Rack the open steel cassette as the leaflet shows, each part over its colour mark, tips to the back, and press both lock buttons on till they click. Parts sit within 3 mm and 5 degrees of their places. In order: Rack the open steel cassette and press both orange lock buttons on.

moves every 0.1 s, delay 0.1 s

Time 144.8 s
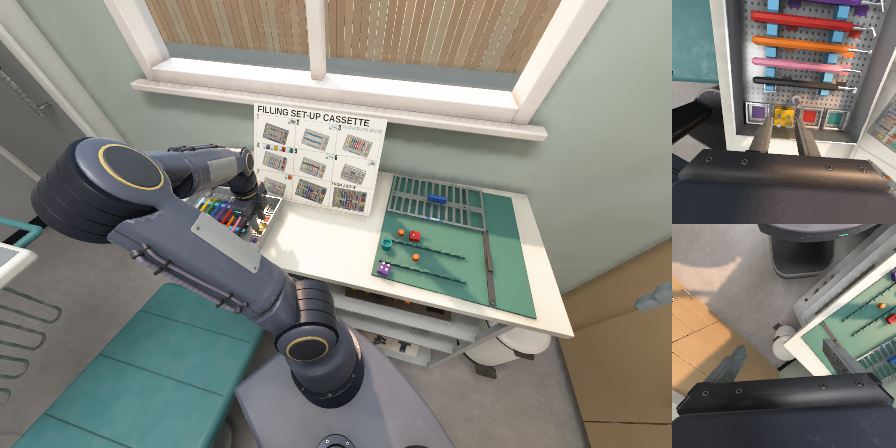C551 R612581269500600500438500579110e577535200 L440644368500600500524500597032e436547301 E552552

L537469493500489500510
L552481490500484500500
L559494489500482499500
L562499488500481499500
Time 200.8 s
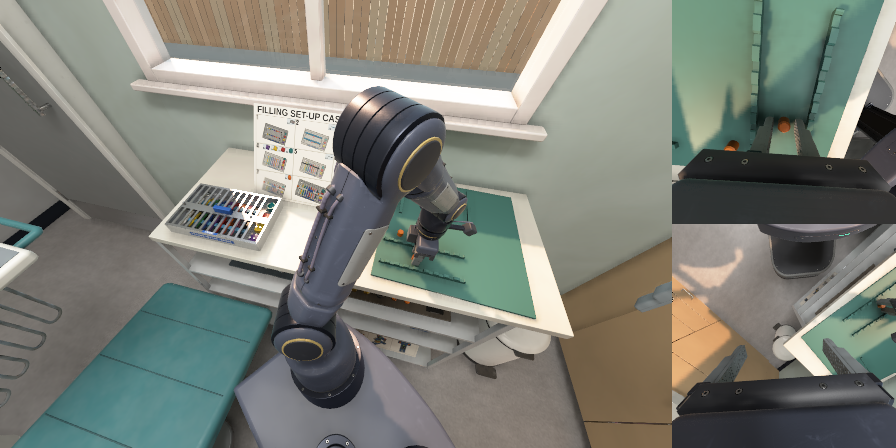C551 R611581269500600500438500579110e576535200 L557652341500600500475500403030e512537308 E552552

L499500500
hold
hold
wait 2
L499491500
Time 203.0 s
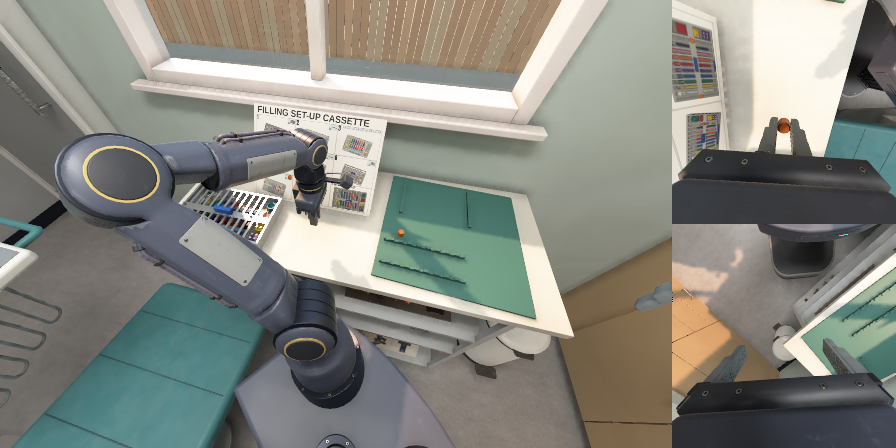C551 R612581269500600500438500579110e577535200 L482632361501600500475500403017e437547304 E552552

L437498515e480513486
L438498516e484512489
L439499516e486513493
L443500514e487513497
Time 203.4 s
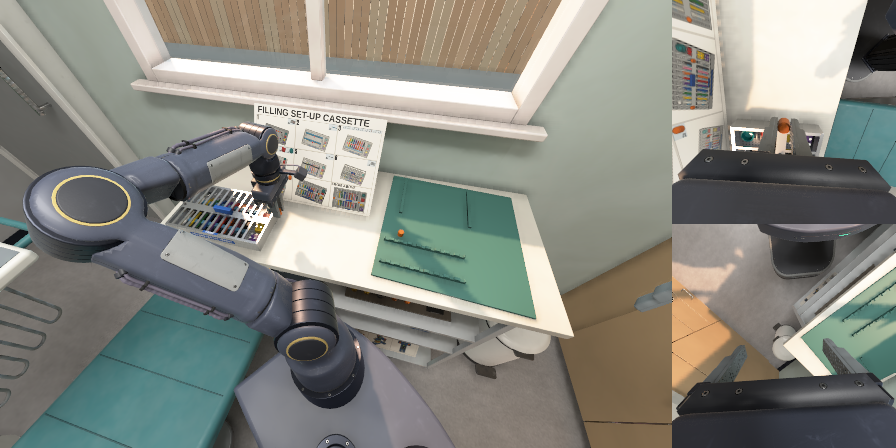C551 R612581269500600500438500579110e577535200 L455632368501600500475500403017e427554298 E552552

L450502512e488512500
L459508510e490511503
L473513507e492510504
L486513504e495507503
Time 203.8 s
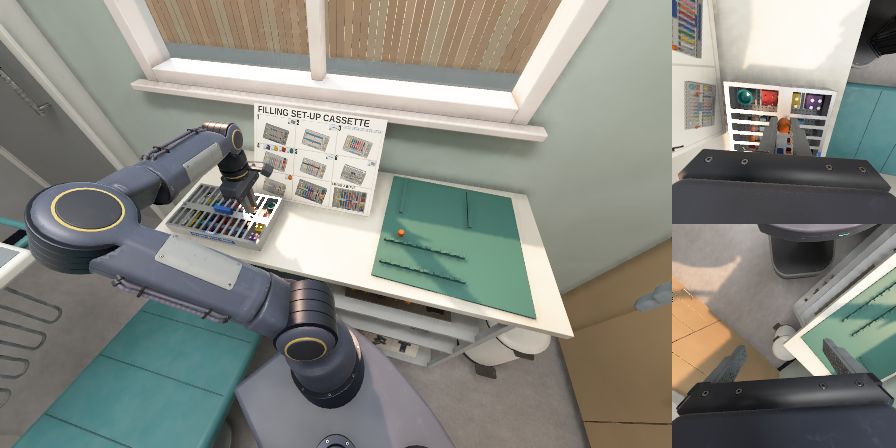C551 R612581269500600500438500579110e577535200 L435635373501600499475500403017e422560298 E552552

L496509501e497504502
L500504499
hold
hold
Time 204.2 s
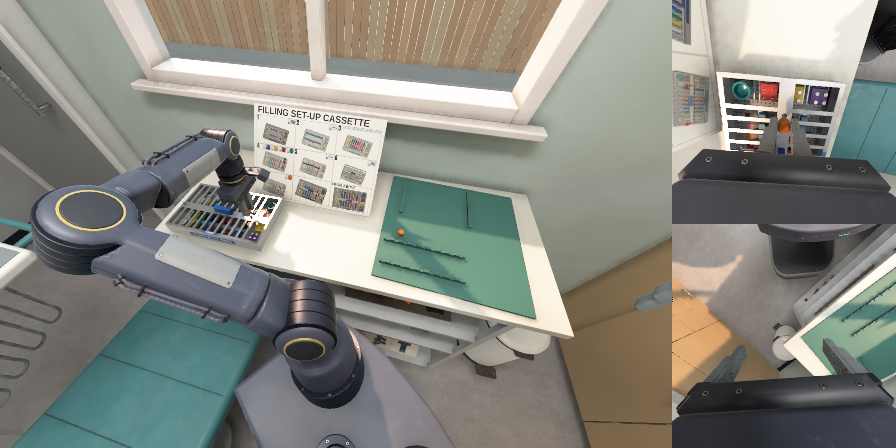C551 R612581269500600500438500579110e577535200 L433639374500600500475500403017e420562299 E552552

hold
hold
hold
L501499499
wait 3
L501504498
L501508498
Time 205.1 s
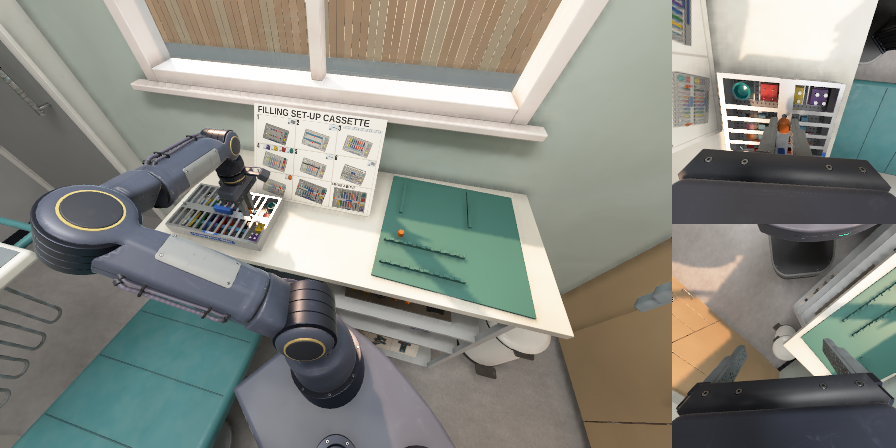C551 R612581269500600500438500579110e577535200 L433638374500600500475500403017e420562299 E552552

L500509499
L500509499
L500508499
L500507499
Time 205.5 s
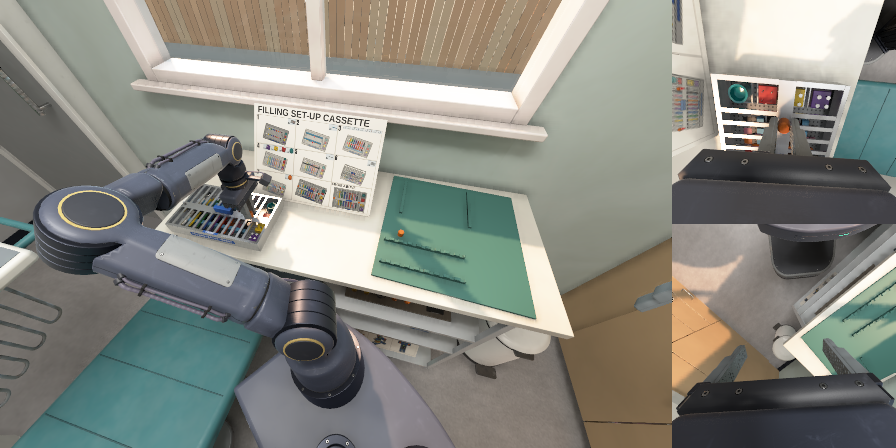C551 R612581269500600500438500579110e577535200 L433643374500600500475500403017e420563300 E552552

L500507499
L500507499
L500505498
L500503498
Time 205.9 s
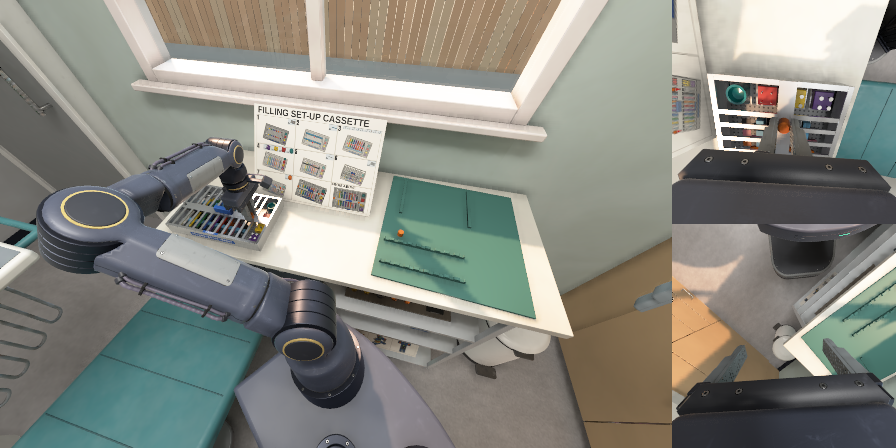C551 R612581269500600500438500579110e576535201 L433644374500600500475500403017e419564301 E552552

L500500498
L500499498500500500500
L501498498
hold
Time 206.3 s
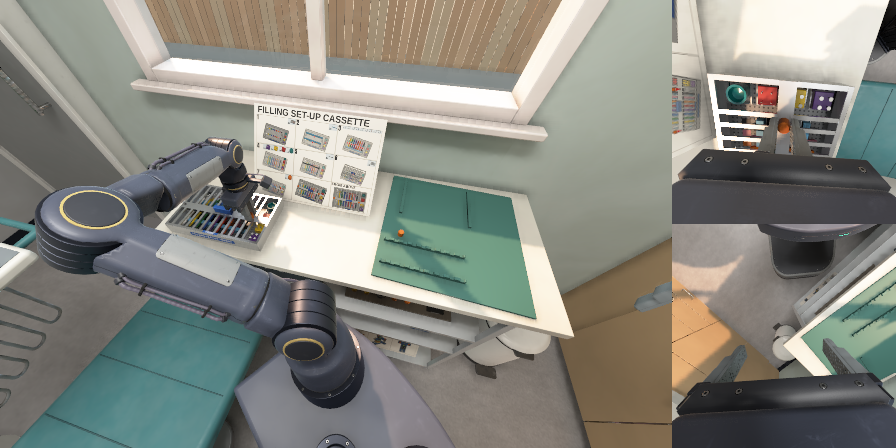C551 R612581269500600500438500579110e577535200 L433644374500600500475500403017e419563300 E552552

hold
L500499499
hold
hold
hold
L500499499500500500511
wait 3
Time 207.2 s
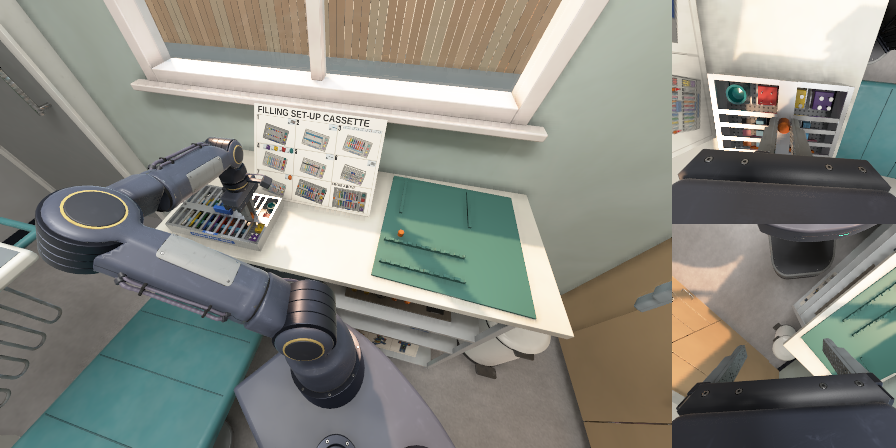C551 R612581269500600500438500579110e577535200 L433644374500600500475500403017e419563300 E552552

hold
hold
L500495499
L501486499
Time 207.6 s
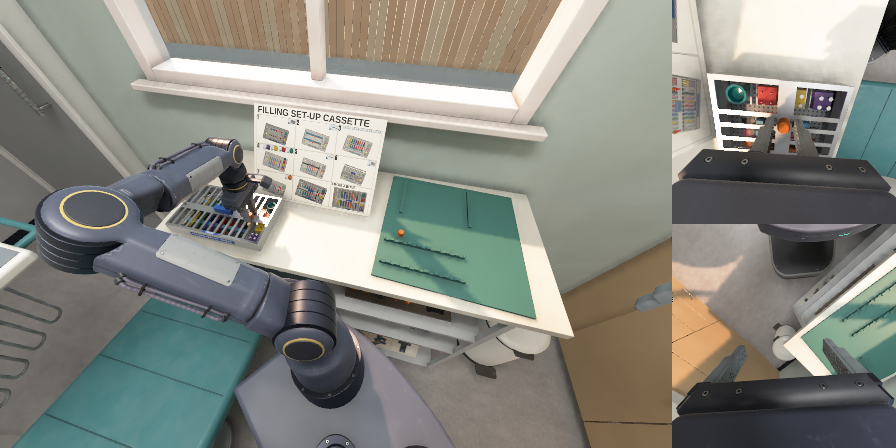C551 R612581269500600500438500579110e577535200 L433644374500600500475500403028e419563300 E552552

L508477498
L524469497
L542472495e516483500
L556485494e516485506
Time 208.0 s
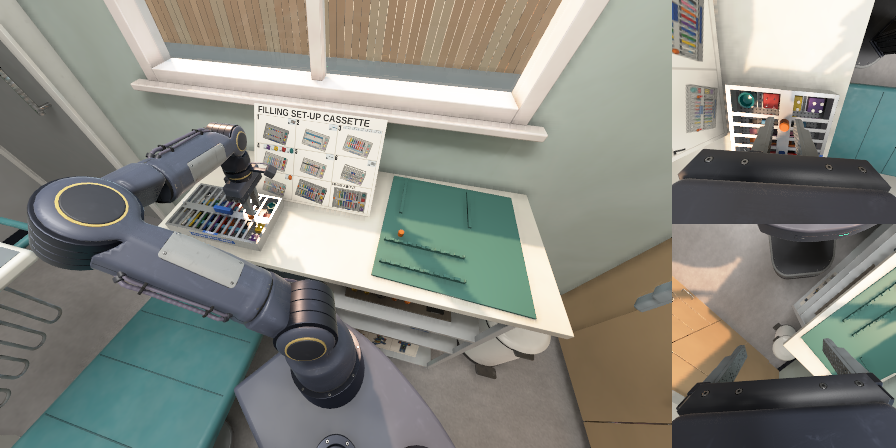C551 R612581269500600500438500579110e577535200 L441633373500600500475500403028e423558298 E552552

L562495493e518485512
L566499493e522483517
L566500493e526483519
L566500494e531483521
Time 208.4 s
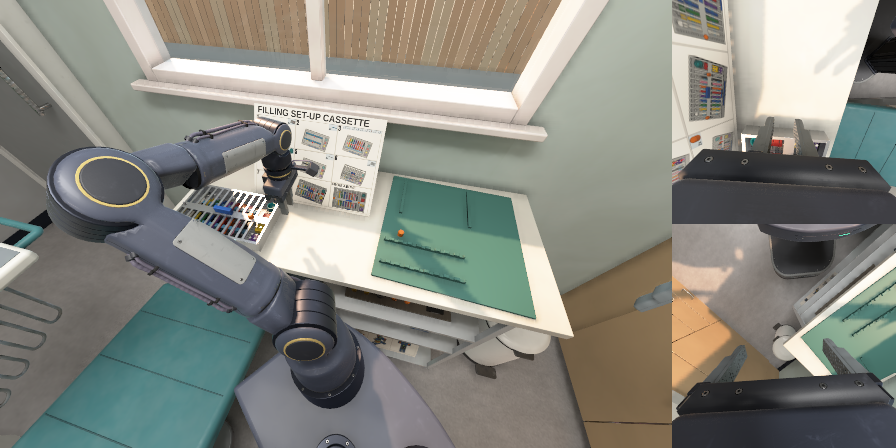C551 R612581269500600500438500579110e576535200 L468631371500600500475500403028e432551303 E552552

L566500494e537482521
L566500493e547478518
L560500494e556476510
L545498495e563475496
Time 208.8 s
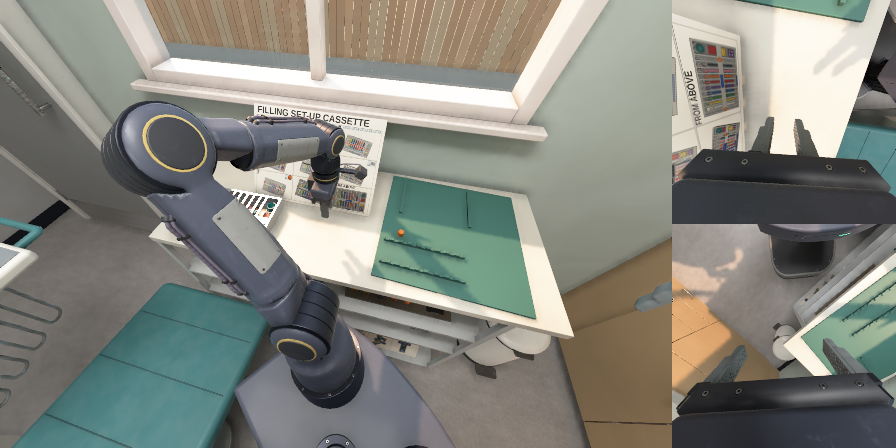C551 R612581269500600500438500579110e576535200 L496632368499600500475500403028e449542311 E552552

L532498497e566478486
L527499499e557486489
L526500499
L535500497
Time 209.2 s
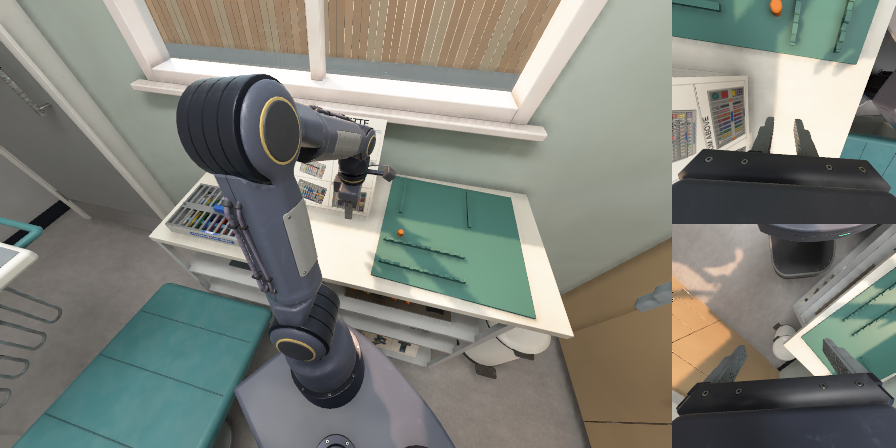C551 R612581269500600500438500579110e576535200 L511631367500600500475500403028e476533308 E552552

L552500495
L561503494
L563507493
L556513494
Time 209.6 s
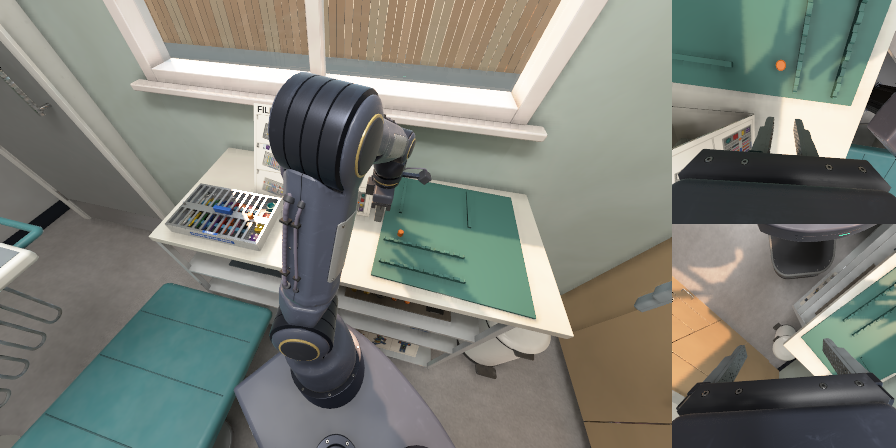C551 R612581269500600500438500579110e576535200 L534633364500600500475500403028e497533307 E552552

L541519496
L525520497
L511516498
L503510500
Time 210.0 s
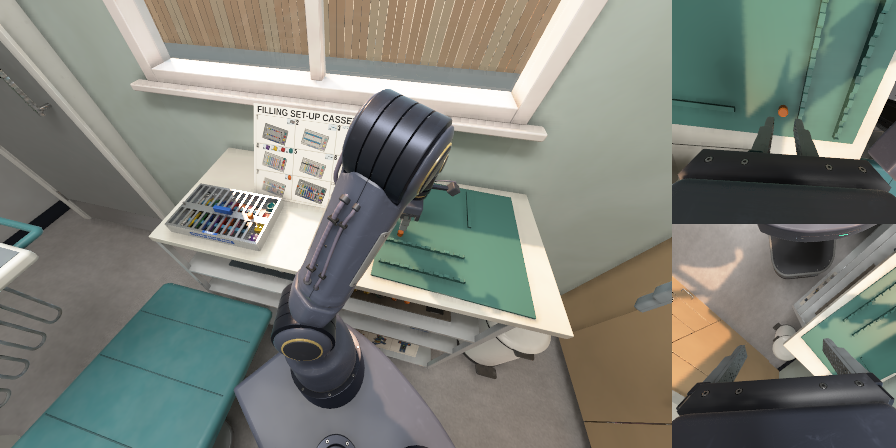C551 R611581269500600500438500579110e576535200 L550641363500600500475500403028e515538308 E552552

hold
L499500500
hold
hold
hold
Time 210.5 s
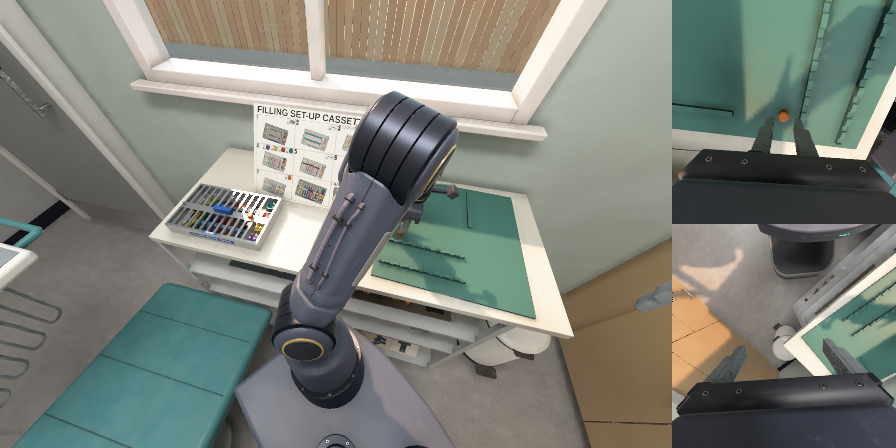C551 R611581269500600500438500579110e576535200 L550643363500600500475500403028e516539308 E552552

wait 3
L498505500
L498512500
L499517500
L499518499
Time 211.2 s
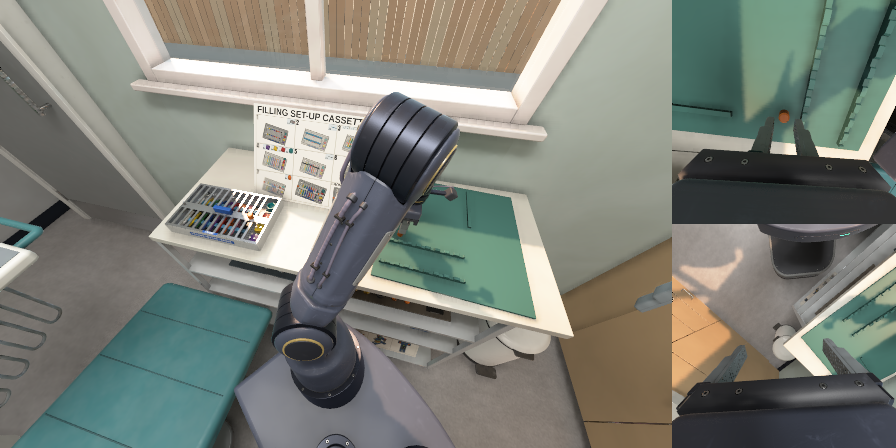C551 R611581269500600500438500579110e576535200 L550645363500600500475500403028e518539309 E552552

L499514499
L500508499500500500480
L499504500
L499502500
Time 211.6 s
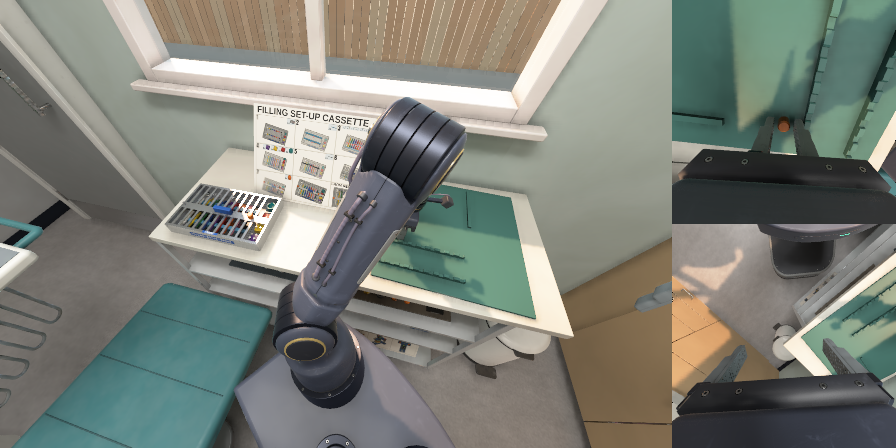C551 R611581269500600500438500579110e576535200 L550652363500600500475500403028e521542311 E552552

hold
hold
hold
hold
L499490499
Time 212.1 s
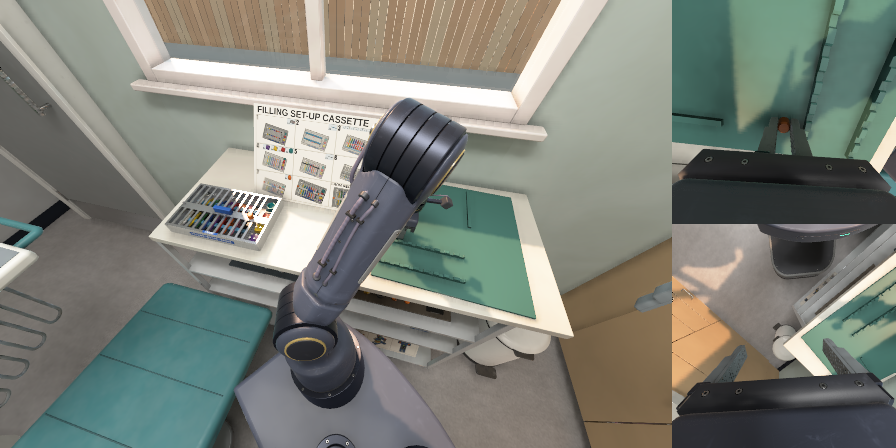C551 R611581269500600500438500579110e576535200 L550652363500600500475500403017e521542312 E552552

L498478499
L494463500
L486454502
L466464505
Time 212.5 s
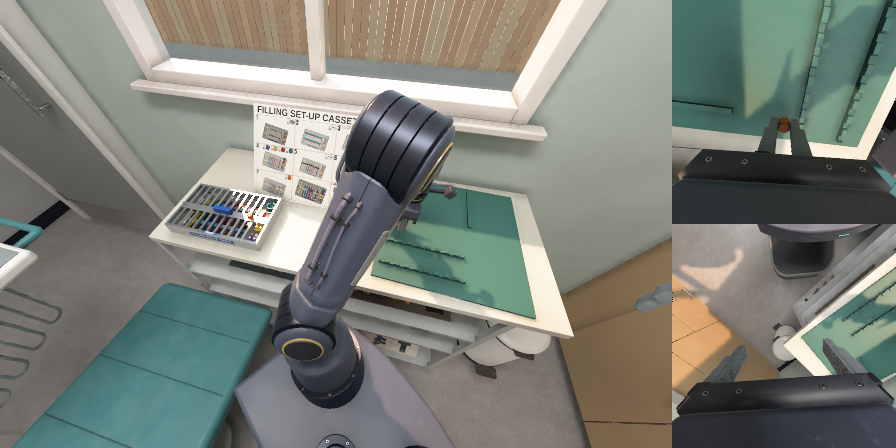C551 R611581269500600500438500579110e576535200 L548640363500600500475500403017e515538309 E552552

L446480507
L437492508
L435498509
L435500509
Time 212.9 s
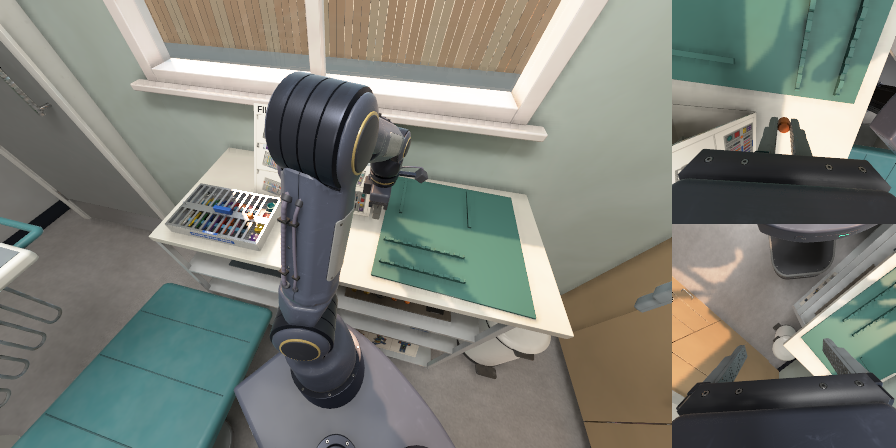C551 R612581269500600500438500579110e576535200 L526632367501600500475500403017e496533307 E552552

L434500508
L436499508
L436499508e431514503
L435499508e433518500
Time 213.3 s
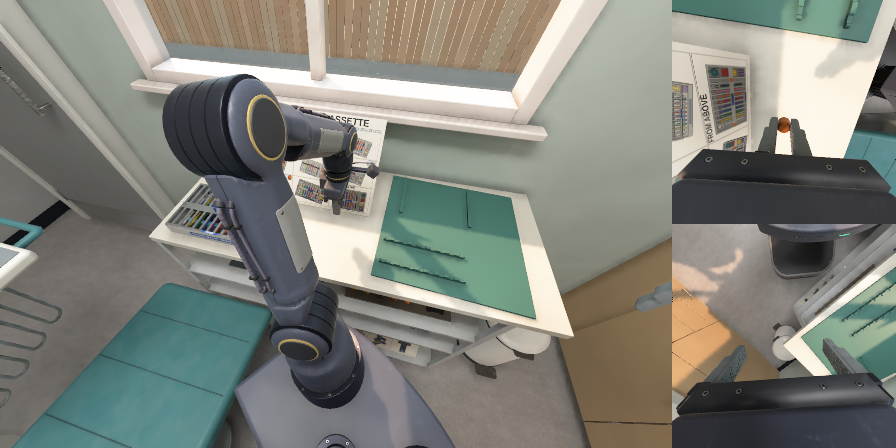C551 R612581269500600500438500579110e576535200 L497633371501600500475500403017e472534309 E552552

L435499509e450517494
L435499509e464513491
L436498508e472512491
L435498508e475512492
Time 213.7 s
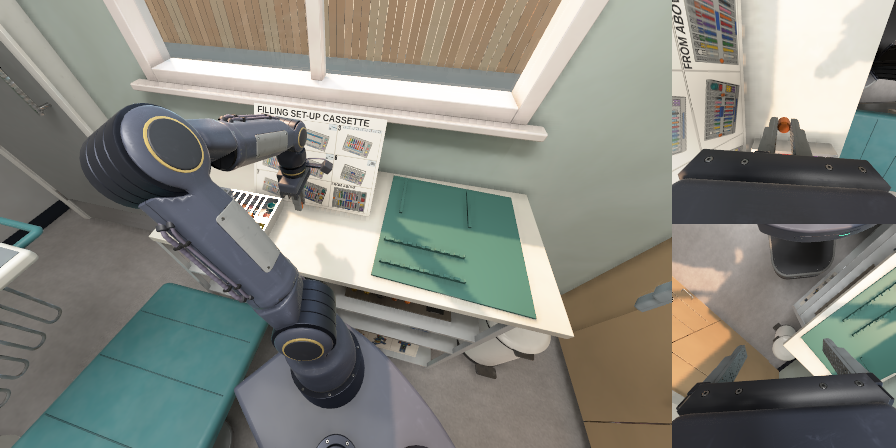C551 R612581269500600500438500579110e576535200 L469632375500600500475500403017e448541307 E552552

L436499508e476514495
L435499509
L435499509
L436499509
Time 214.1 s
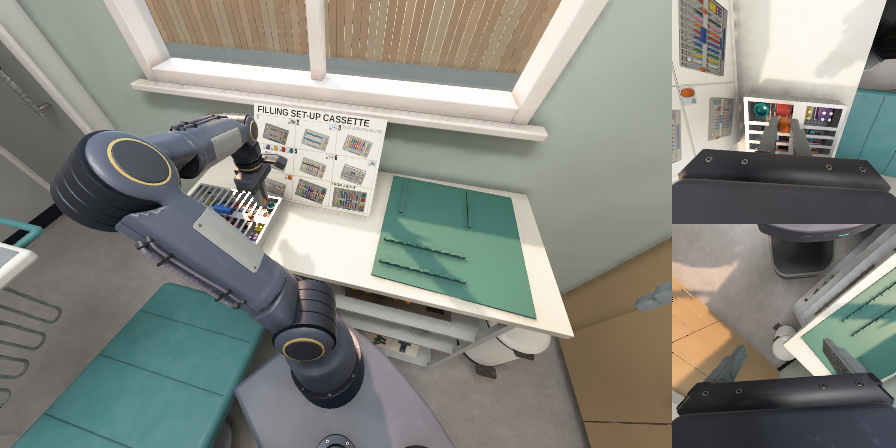C551 R612581269500600500438500579110e577535200 L441632379500600500475500403017e437547305 E552552

L436498509
L437498508
L435499508
L436499509
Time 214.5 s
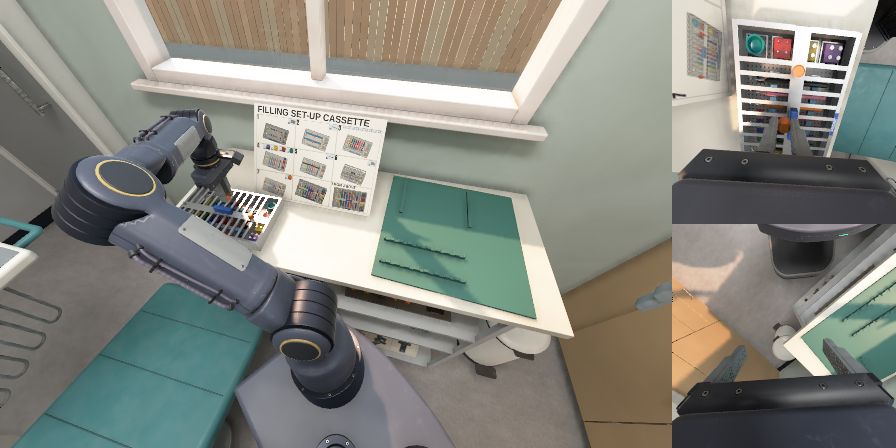C551 R612581269500600500438500579110e577535200 L413632383501600500475500403017e427557307 E552552

L437498509
L439499508
L447501508
L459507506
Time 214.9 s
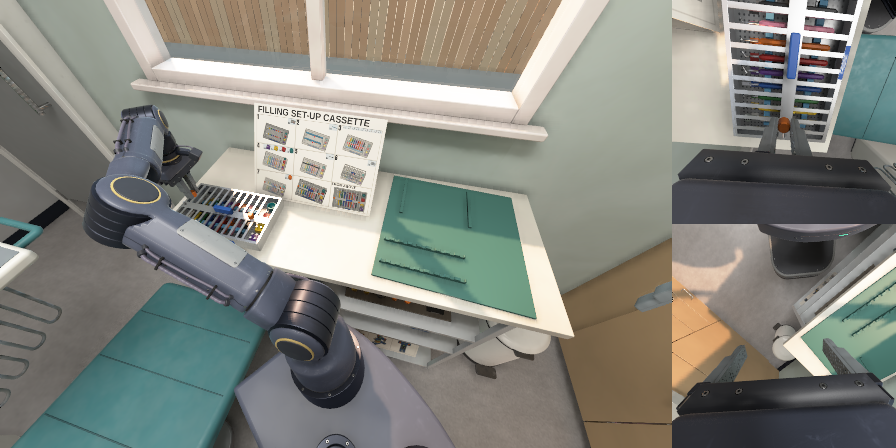C551 R612581269500600500438500579110e577535200 L386632387501600500475500403017e419571314 E552552

L471513504
L485512502
L496509501
L500504500
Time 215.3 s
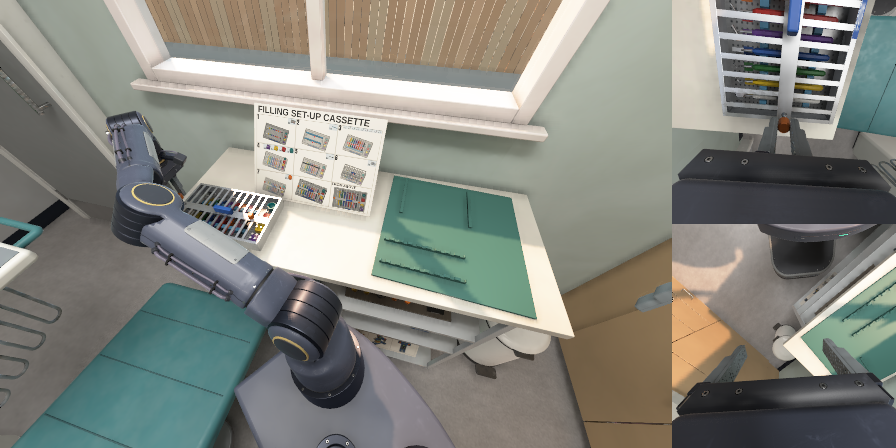C551 R612581269500600500438500579110e577535200 L375638388500600500475500403017e417581322 E552552

hold
L501499499
hold
hold
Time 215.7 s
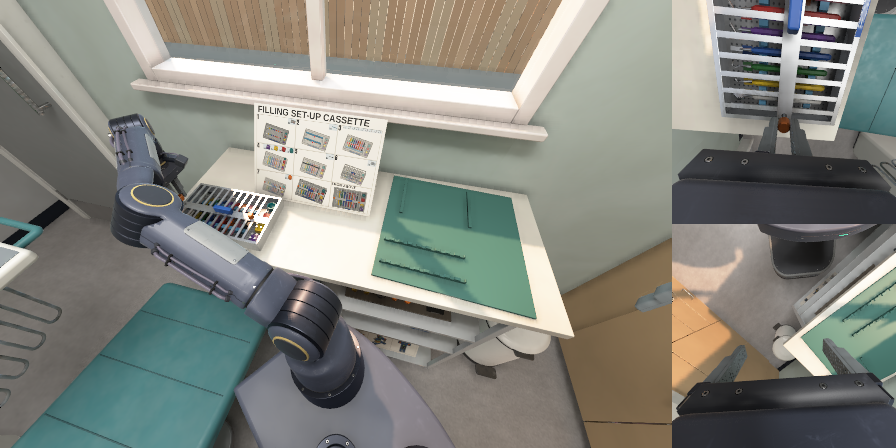C551 R612581269500600500438500579110e577535200 L375639388500600500475500403017e416581322 E552552

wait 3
L501499499
hold
hold
L500503499
L500508499
L500509499
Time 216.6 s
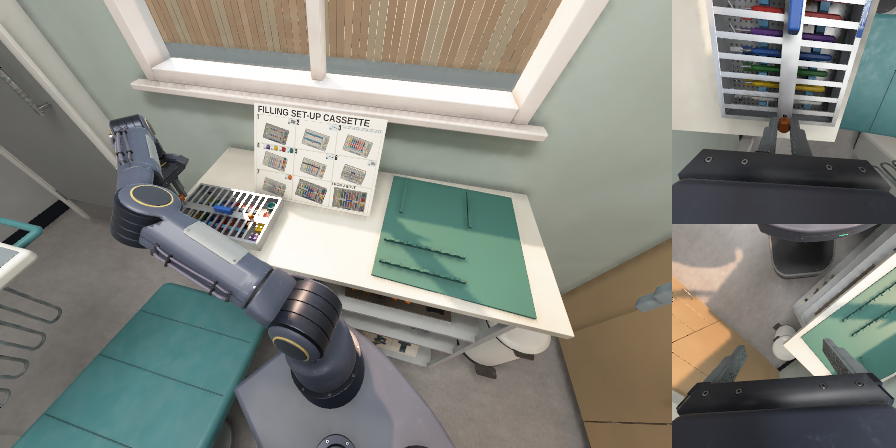C551 R612581269500600500438500579110e577535200 L375640389500600500475500403017e416581321 E552552

L501508499
L501508499
L500508499
L500507499
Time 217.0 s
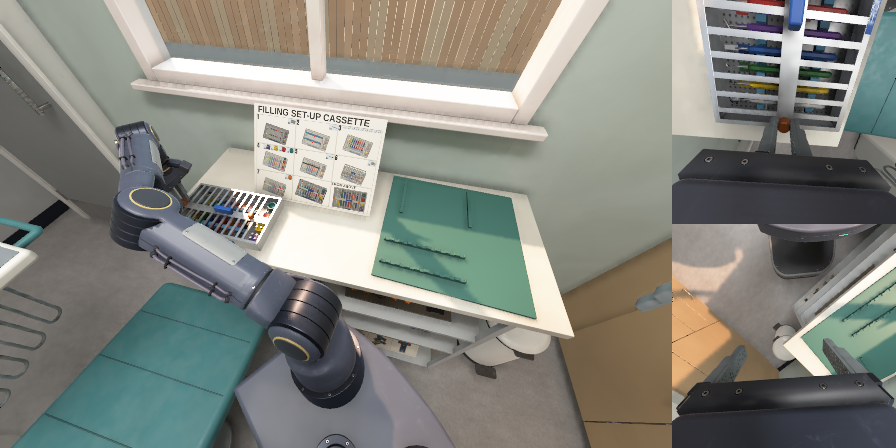C551 R612581269500600500438500579110e577535200 L376644389500600500475500403017e415583321 E552552

L501507499
L501505499
L501502499500500499500
L501500499
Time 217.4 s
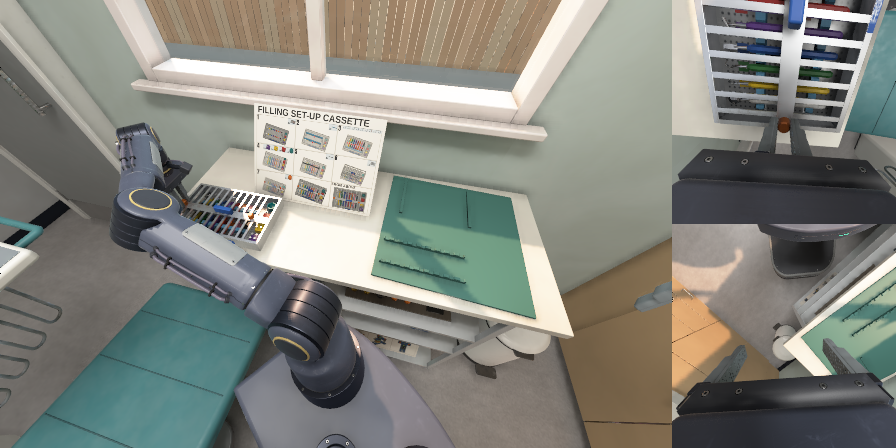C551 R612581269500600500438500579110e577535201 L375644389499600500475500403017e415583321 E552552

L501498499
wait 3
L501498499500500500511
hold
hold
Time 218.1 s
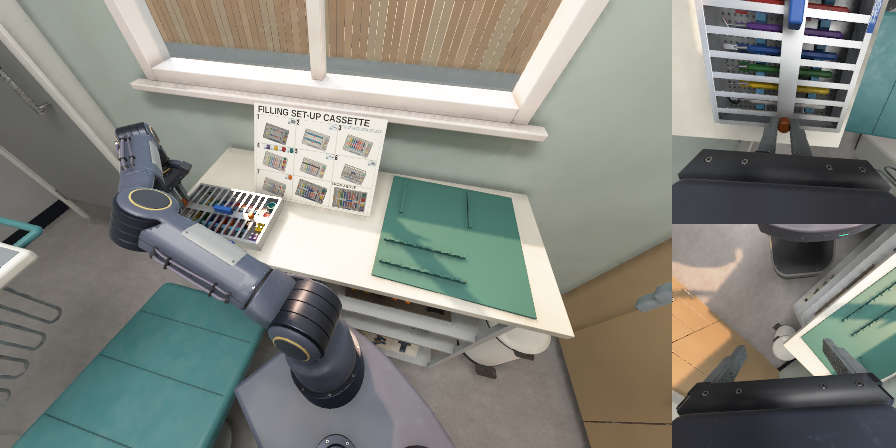C551 R612581269500600500438500579110e577535200 L375644388500600500475500403017e415583320 E552552

hold
L500498499
L500492499
L500482499
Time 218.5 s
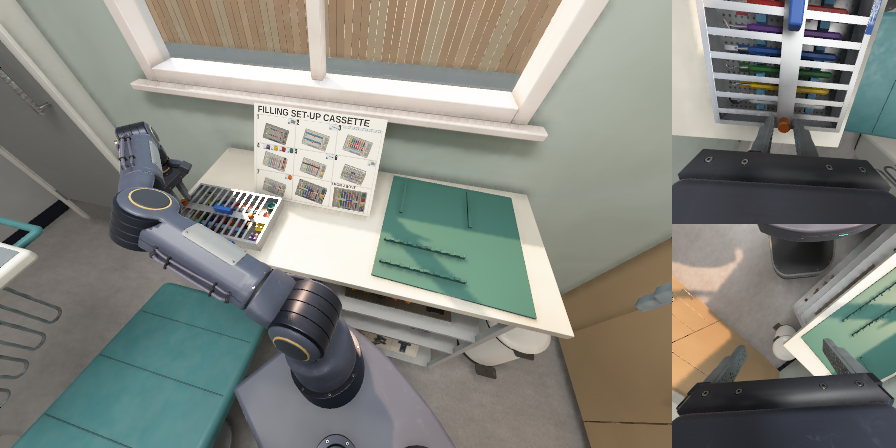C551 R612581269500600500438500579110e577535200 L376643388500600500475500403028e415583321 E552552

L502467499
L506454498500500500540
L518451496500500500540
L531454493500500500540
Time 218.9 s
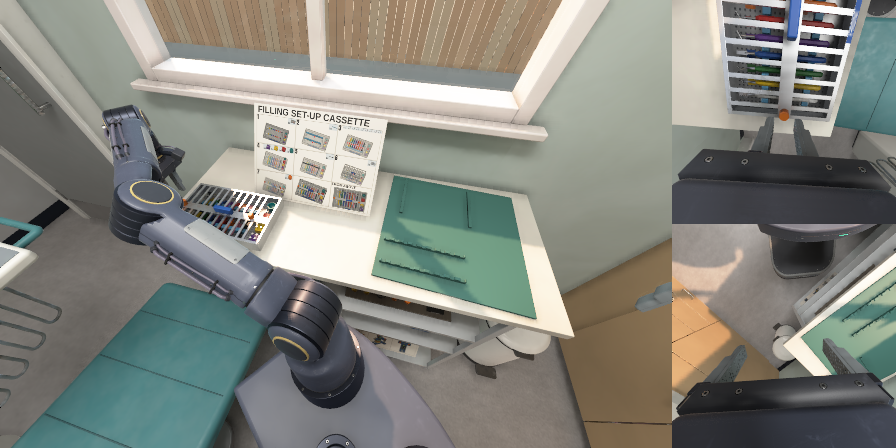C551 R612581269500600500438500579110e577535200 L377630388500600500476500403028e418578322 E552552

L538459491500500500540
L539465491500500499540
L534471493500500499540
L527477494500500500540
